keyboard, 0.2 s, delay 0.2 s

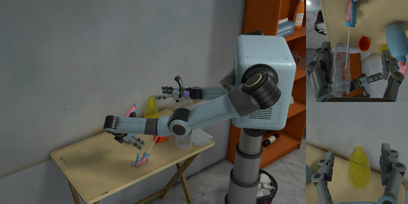R 31 984 1821, -88 22 43, 44 1 90, 83. L -96 1030 1421, 38 77 52, -74 -9 67, 88. Camera 1187, 0 50 87, 100 1 0

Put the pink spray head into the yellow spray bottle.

R> f17 L> f17
